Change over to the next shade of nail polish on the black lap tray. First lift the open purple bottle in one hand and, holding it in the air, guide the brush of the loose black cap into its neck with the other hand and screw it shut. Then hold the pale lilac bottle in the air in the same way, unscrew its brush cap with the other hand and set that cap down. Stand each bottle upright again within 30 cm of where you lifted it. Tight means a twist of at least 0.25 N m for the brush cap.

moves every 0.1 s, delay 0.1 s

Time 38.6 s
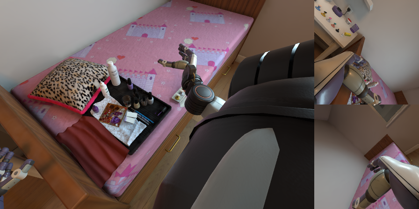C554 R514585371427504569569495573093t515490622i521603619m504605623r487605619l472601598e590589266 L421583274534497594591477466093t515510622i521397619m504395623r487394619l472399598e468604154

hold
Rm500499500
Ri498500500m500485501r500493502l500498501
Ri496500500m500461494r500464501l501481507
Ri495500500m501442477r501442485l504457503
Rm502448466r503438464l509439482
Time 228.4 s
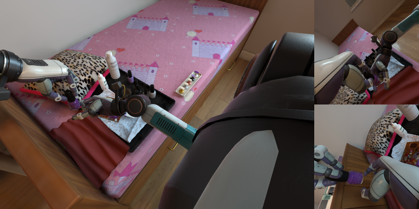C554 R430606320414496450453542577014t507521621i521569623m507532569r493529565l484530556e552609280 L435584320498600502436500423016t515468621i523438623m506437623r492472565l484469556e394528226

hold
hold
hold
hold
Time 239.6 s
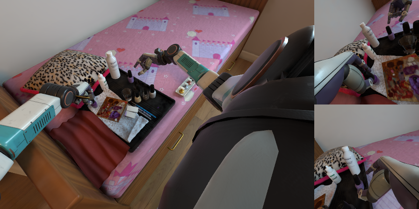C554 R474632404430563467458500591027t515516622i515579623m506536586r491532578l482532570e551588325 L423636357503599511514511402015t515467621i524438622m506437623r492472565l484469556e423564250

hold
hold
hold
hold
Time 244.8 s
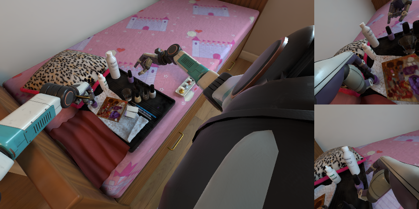C554 R475632405430563468458500591027t515516622i515579623m506536586r491532578l482532570e551588325 L423636357503599511514511402015t516467621i524438622m507436623r492472565l484469556e423564250

L501504500t501485495i498508498m499508497
L500504499t502483494i498509498m499509497
L500500500t502482493i498510498m499510497
hold
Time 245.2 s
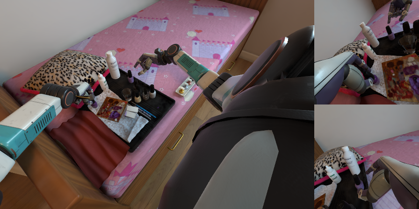C554 R474632405430563467458500591027t515516622i515579623m506536586r491532578l482532570e551588325 L423636357503599512514511402015t516467621i523437623m506436623r492472565l484469556e424564250

Li498511497m500510496
hold
L500501499
hold
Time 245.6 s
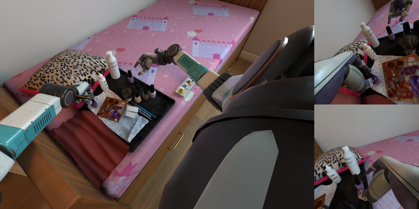C554 R474632404430563467458500591027t515516622i515579623m506536586r491532578l482532570e551588325 L423636357503599511514511402015t516467621i523438623m506437623r492472565l484469556e424564250

hold
hold
hold
hold
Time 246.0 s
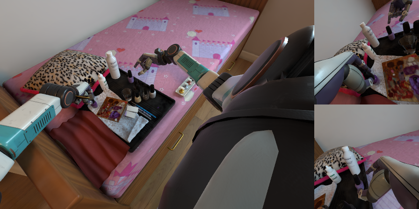C554 R474632404430563467458500591027t515516622i515579623m506536586r491532578l482532570e551588325 L423636357503599512514511402015t516467621i523438623m506437623r492472565l484469556e424564250

hold
hold
hold
hold
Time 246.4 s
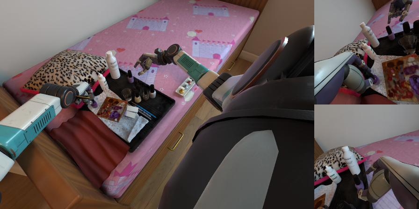C554 R474632404430563467458500591027t515516622i515579623m506536586r491532578l482532570e551588325 L423636357503599512514511402015t516467621i523438623m506437623r492472565l484469556e424564250

hold
hold
hold
L500501500
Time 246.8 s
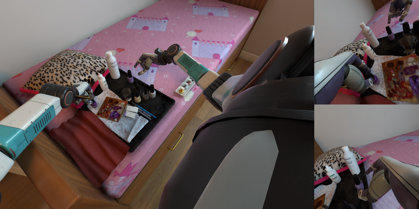C554 R474632405430563467458500591027t515516622i515579623m506536586r491532578l482532570e551588325 L423636357503599512514511402015t516467621i523438623m506437623r492472565l484469556e423564250

hold
L500500499
hold
hold
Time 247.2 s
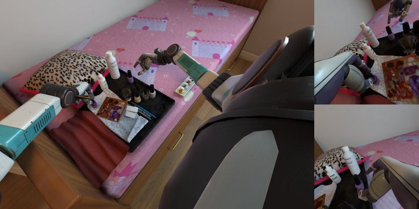C554 R474632404430563467458500591027t515516622i515579623m506536586r491532578l482532570e551588325 L423636357503599511514511402015t516467621i523438623m506437623r492472565l484469556e423564250

L500501500
R502499500 L501501500
hold
hold
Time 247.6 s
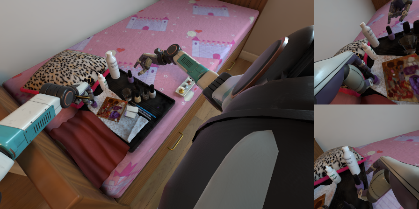C554 R474632405430563467458500591027t515516622i515579623m506536586r491532578l482532570e551588325 L423636357503599511514511402015t516467621i523438623m506437623r492472565l484469556e424564250

Lt500482493i499510497
hold
hold
hold
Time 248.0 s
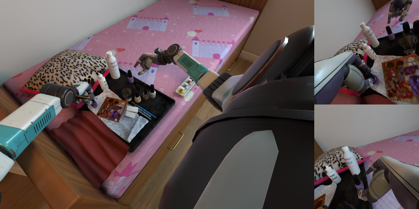C554 R474632405430563467458500591027t515516622i515579623m506536586r491532578l482532570e551588325 L423636357503599511514511402015t515467621i523438623m506437623r492472565l484469556e424564250

hold
hold
hold
hold
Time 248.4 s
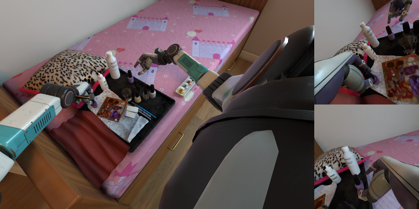C554 R474632405430563467458500591027t515516622i515579623m506536586r491532578l482532570e551588325 L423636357503599511514511402015t515467621i524438622m506437623r492472565l484469556e424564250

hold
hold
hold
hold
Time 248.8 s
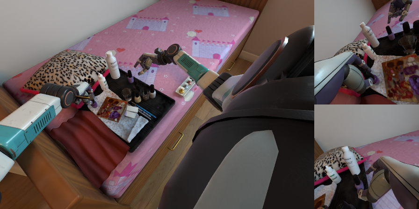C554 R474632405430563467458500591027t515516622i515579623m506536586r491532578l482532570e551588325 L423636357503599511514511402015t515467621i524438622m506437623r492472565l484469556e424564250

hold
hold
hold
hold
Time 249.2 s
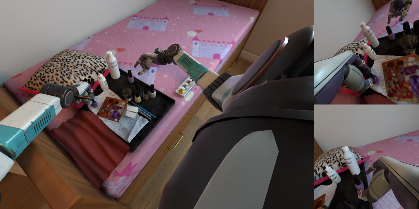C554 R474632405430563467458500591027t515516622i515579623m506536586r491532578l482532570e551588325 L423636357503599511514511402015t515467621i524438622m506437623r492472565l484469556e424564250

R500500500 L500501500
R501500500 L501500500
Lt502482493
hold
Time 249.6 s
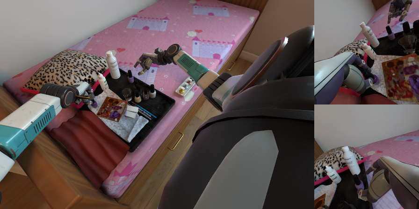C554 R475632405430563468458500591027t515516622i515579623m506536586r491532578l482532570e551588325 L423636357503599511514511402015t515467621i524438622m506437623r492472565l484469556e424564250

hold
hold
hold
hold
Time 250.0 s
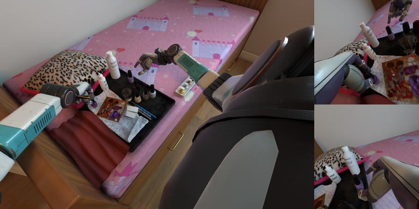C554 R475632405430563468458500591027t515516622i515579623m506536586r491532578l482532570e551588325 L423636357503599511514511402015t515467621i524438622m506437623r492472565l484469556e424564250

hold
hold
hold
hold
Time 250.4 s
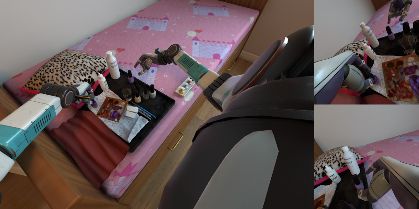C554 R475632405430563468458500591027t515516622i515579623m506536586r491532578l482532570e551588325 L423636357503599511514511402015t515467621i524438622m506437623r492472565l484469556e424564250

hold
hold
hold
hold
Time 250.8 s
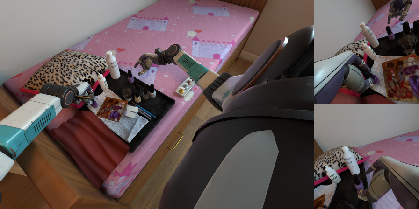C554 R475632405430563468458500591027t515516622i515579623m506536586r491532578l482532570e551588325 L423636357503599511514511402015t515467621i524438622m506437623r492472565l484469556e424564250

hold
hold
hold
hold
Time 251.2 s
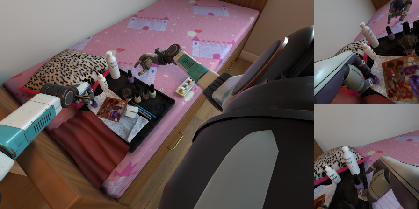C554 R475632405430563468458500591027t515516622i515579623m506536586r491532578l482532570e551588325 L423636357503599511514511402015t515467621i524438622m506437623r492472565l484469556e424564250

hold
hold
hold
L500501499t502484494i498509498
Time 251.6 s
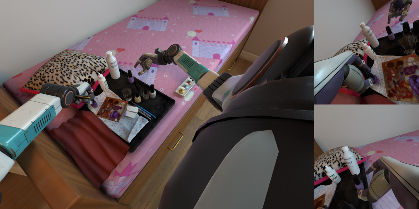C554 R475632405430563468458500591027t515516622i515579623m506536586r491532578l482532570e551588325 L423636357503599511514511402015t515467621i524438622m506437623r492472565l484469556e424564250

Rt500503500i500496500 Lt501493497i499504499m500504498r500500499l500500501
Rt501505499i501494500 L500500499t499500500i500500499m500499500r500500499l500500499
Rt500499500i500501500 Lt500501500i500499500r499500500l501500500
Rt500501500i500499500 Lm500499500r499500500l501500500
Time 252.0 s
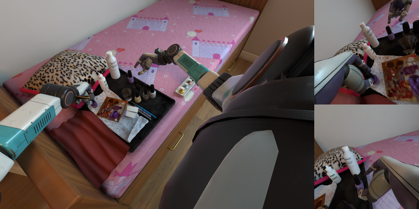C554 R474632404430563467458500591023t515518622i515576623m506536586r491532578l482532570e551588325 L423636357503599511514511402016t516468621i524437623m506436623r492472565l483469556e423564250

Rt500506499i500491499l501500500 Lt500501500i500499500m500499500r500500501l500500501
Rt500498500i499500500l500501501 Lt500502500i500498500m500498500r501500500
Rt500500501i499500500 Lt500506500i500494500m500494500r500500502l500500502
Rt500499501i500504500 Lt500509500i500491500m500492500r500500504l500500505
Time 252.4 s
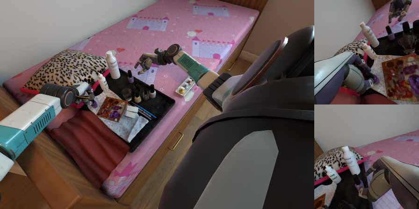C554 R474632404430563467458500591017t515521621i515571623m506536586r491532578l482532570e551588325 L423636357503599511514511402020t515470621i524435623m506434623r492472566l483469556e423564250

Lt500507500i500493500m500494500r499498509l499499507
Ll499500506
Lr500499505l499499509
Lr500498504l500499508
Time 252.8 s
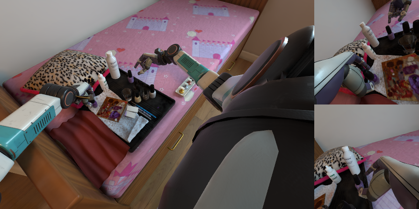C554 R474632404430563467458500591021t515520622i515575623m506537586r491532578l481533571e551588325 L423636357503599511514511402035t515477621i524427623m506427623r492470573l482468563e423564250

Lr500499503
Ll500499502
Ll500500501
L500499500l500500501
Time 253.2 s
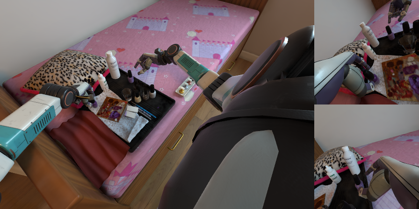C554 R474632404430563467458500591021t515520622i515575623m506537586r491532578l481533571e551588325 L423636357503599511514511402036t515478621i524427623m506427623r492469578l482468570e423564250

R498502499 L500495500
R496506499 L501489499
R494510499 L500482499500501501500
R491510498 L499477498500502501500
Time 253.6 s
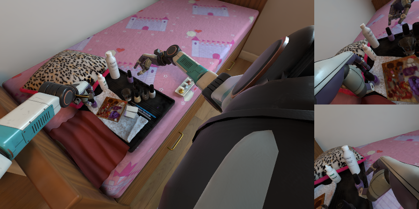C554 R473634404430563467458500591021t515520622i515575623m506537586r491532578l481533571e550589325 L423634357503599511514511402036t515478621i524427623m506427623r492469578l482468570e422564250

R492509498 L500472495500506500500
R493509499 L500470491499512500500
R493510499 L501470489499515501500
R494510499 L502473488499516501500
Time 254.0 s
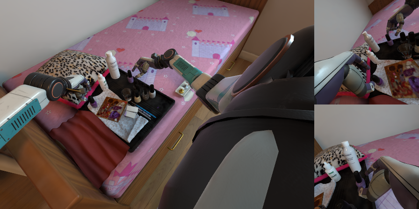C554 R470638404430563467458500591021t515520622i515575623m506537586r491532578l481533571e545590325 L423623355503599511504511401036t515478621i524427623m506427623r492469578l482468570e415558246

R495509498 L503475488499517501500e486485492
R494508497 L503475488499517501500e488486493
R494507497 L502474488499517501500e490489493
R495506497 L502474488499517500500e492491494
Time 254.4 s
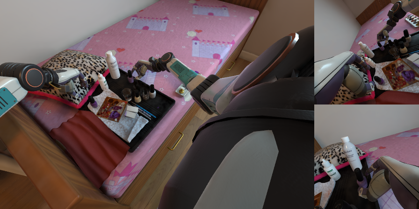C554 R467643403430563467458500591021t515520622i515575623m506537586r491532578l481533571e541590325 L424611349503600509479509403036t515478621i524427623m506427623r492469578l482468570e408552242

R496505498 L501477489500515500500e493491495
R496504498 L502481491500513500500e496494497
R497503498 L501488494499508500500
hold
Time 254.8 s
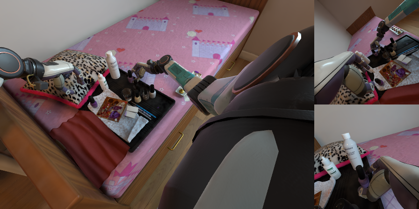C554 R465645402430563467458500591021t515520622i515575623m506537586r491532578l481533571e539591325 L425601345504600508457509410036t515478621i524427623m506427623r492469578l482468570e405548240

hold
L500500500500500500500
R500499500
hold
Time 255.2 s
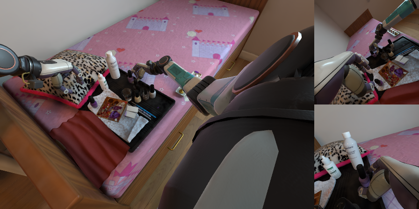C554 R465646402430563467458500591021t515520622i515575623m506537586r491532578l481533571e539591325 L425600344504600507455508411036t515478621i524427623m506427623r492469578l482468570e405548240

hold
hold
hold
hold
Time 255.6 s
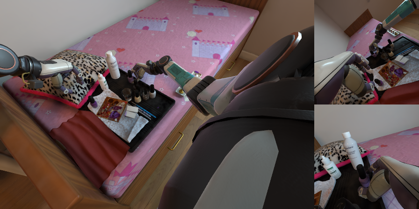C554 R465646402430563467458500591021t515520622i515575623m506537586r491532578l481533571e539591325 L425600344504600507455508411036t515478621i524427623m506427623r492469578l482468570e405548240

hold
hold
hold
hold
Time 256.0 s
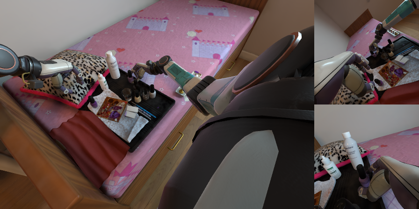C554 R465646402430563467458500591021t515520622i515575623m506537586r491532578l481533571e539591325 L425600344504600507455508411036t515478621i524427623m506427623r492469578l482468570e405548240

hold
hold
hold
R500500500 L500499500
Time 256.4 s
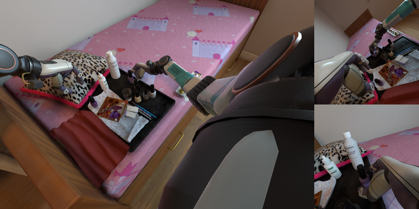C554 R465646402430563467458500591021t515520622i515575623m506537586r491532578l481533571e539591325 L425600344504600507455508411036t515478621i524427623m506427623r492469578l482468570e405548240

R501499500 L501499500
R501499500
hold
L500500500
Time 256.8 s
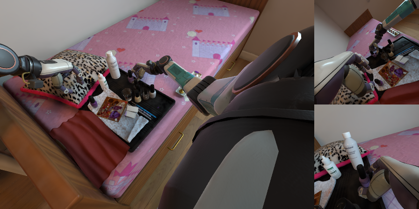C554 R465646402430563468458500591021t515520622i515575623m506537586r491532578l481533571e539591325 L425600344504600507454508411036t515478621i524427623m506427623r492469578l482468570e405548240

hold
hold
hold
hold
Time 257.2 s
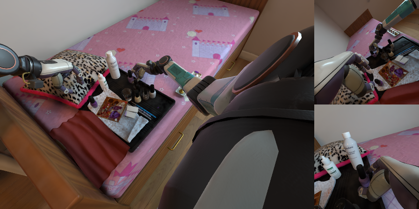C554 R465646402430563467458500591021t515520622i515575623m506537586r491532578l481533571e539591325 L425600344504600507454508411036t515478621i524427623m506427623r492469578l482468570e406548240

hold
hold
hold
hold
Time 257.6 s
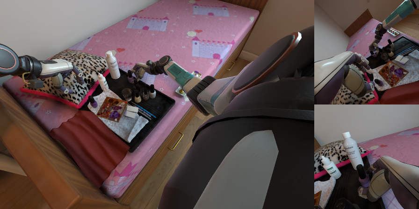C554 R465646402430563467458500591021t515520622i515575623m506537586r491532578l481533571e539591325 L425600344504600507454508411036t515478621i524427623m506427623r492469578l482468570e406548240

hold
hold
hold
hold
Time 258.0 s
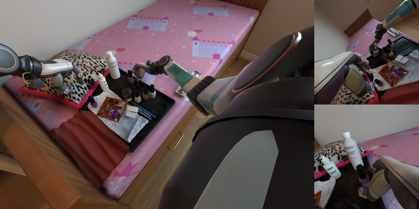C554 R465646402430563467458500591021t515520622i515575623m506537586r491532578l481533571e539591325 L425600344504600507454508411036t515478621i524427623m506427623r492469578l482468570e405548240

hold
hold
hold
hold
